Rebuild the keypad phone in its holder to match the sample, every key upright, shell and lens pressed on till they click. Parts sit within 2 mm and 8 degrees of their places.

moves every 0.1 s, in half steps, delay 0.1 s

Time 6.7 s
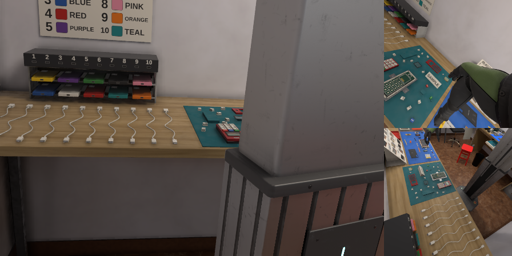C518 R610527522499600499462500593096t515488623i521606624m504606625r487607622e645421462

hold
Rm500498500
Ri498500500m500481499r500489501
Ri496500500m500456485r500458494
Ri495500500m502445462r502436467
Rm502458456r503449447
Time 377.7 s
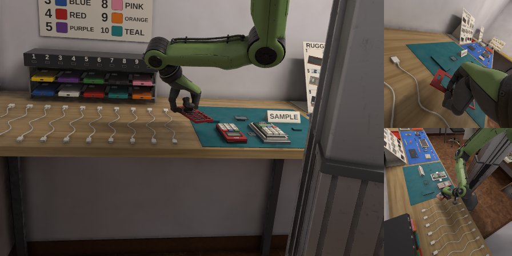C518 R501579519497599512588497548000t517535606i519555608m507544569r490541561e549519480

R504500499 B488501434
R502498498500502500500 B487501432
B487501433
B488501438
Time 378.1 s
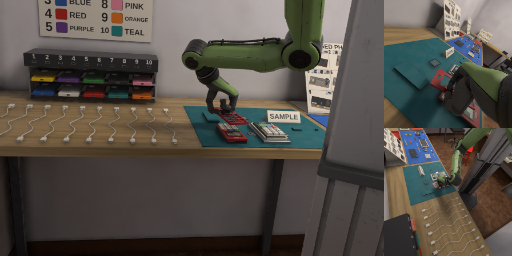C518 R531579522499599512595497530000t517535606i519555608m507544569r490541561e570519474

R500500500 B490501447
B493500460
B496500476
R496498501
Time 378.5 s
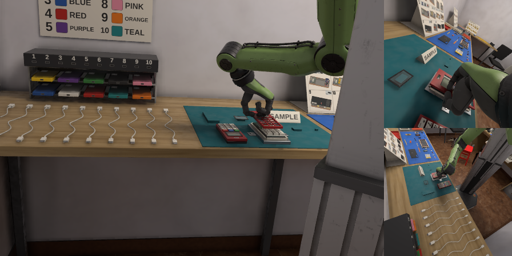C518 R556579520501599512599497514000t517535606i519555608m507544569r490541561e587519467

R496498501
hold
hold
hold
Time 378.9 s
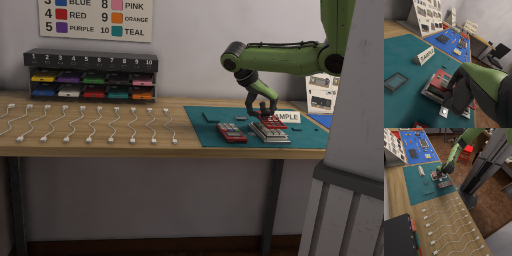C518 R558579520502599512599497513000t517535606i519555608m507544569r490541561e588519466

hold
hold
hold
R500508498498502500500
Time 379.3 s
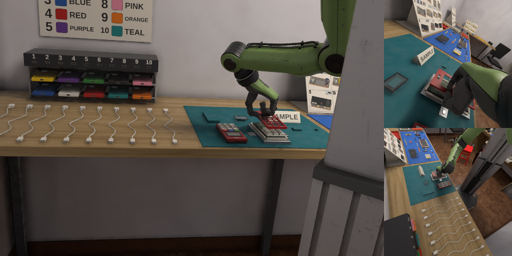C518 R558579520502599512599497512000t517535606i519555608m507544569r490541561e588519466

R502514498496502499500
R502516498
R500514500
R500512500
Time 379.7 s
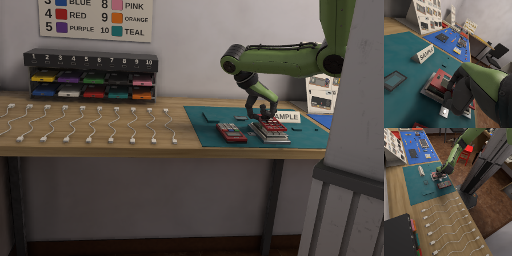C518 R558581519502599510599497512000t517535606i519555608m507544569r490541561e587519466

R502508500500500500500
hold
R500502498500500500500
hold
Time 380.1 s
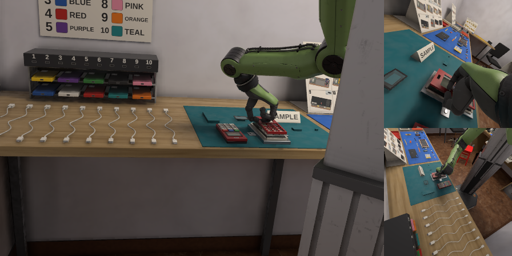C518 R558583519502599510599497511000t517535606i519555608m507544569r490541561e586520466

hold
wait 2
R498502500498500500500
R498504500
R500504500
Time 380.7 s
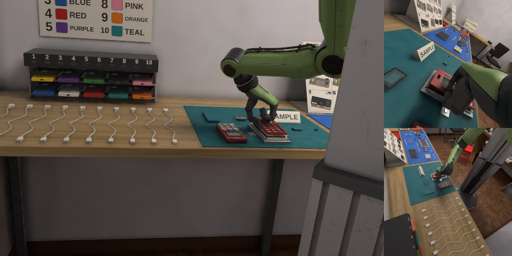C518 R558583519502600509599497511000t517535606i519555608m507544569r490541561e586520465

R500504500
R500504500
R500504500
hold
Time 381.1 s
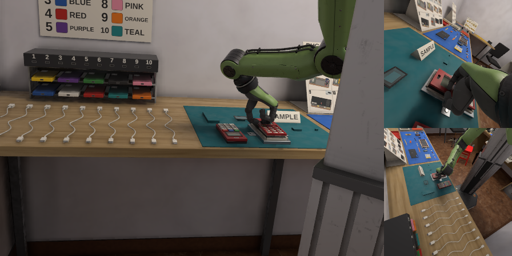C518 R558584519501600509599498511000t517535606i519555608m507544569r490541561e586520465

R500504500500500500500
R500504500
R500504500
R500504500
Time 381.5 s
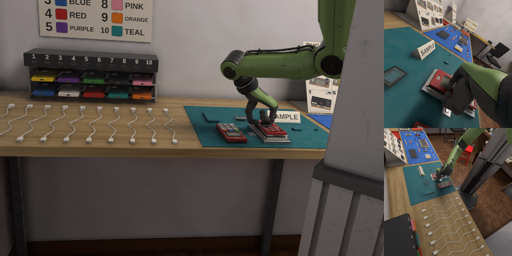C518 R558585519501600509599498511000t517535606i519555608m507544569r490541561e586520465

hold
R500502500500500500500
hold
hold
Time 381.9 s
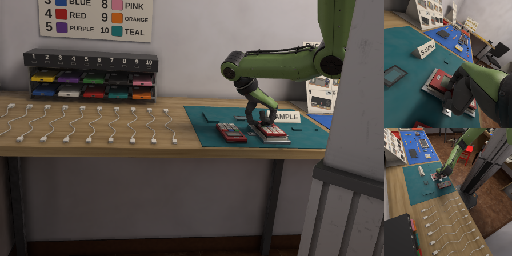C518 R558586519501600509599498511000t517535606i519555608m507544569r490541561e585520465

hold
Rt500501500i500499500
Rt500499500i500501500
Rt500497500i500502500
Rt500496501i499504500
Rt500498500i499506500m500500502r500500501
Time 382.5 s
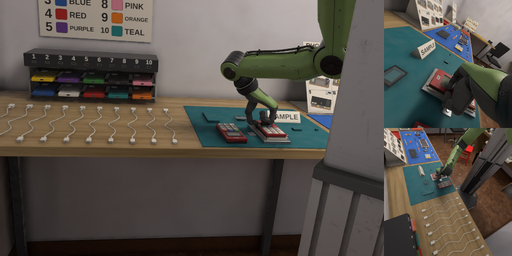C518 R558586519501600509599498511001t517534606i519556608m507544569r490541561e585520465

Ri499504500r500499503
Rt500501499m500500502r500499504
Rm500500502
Rm500500502
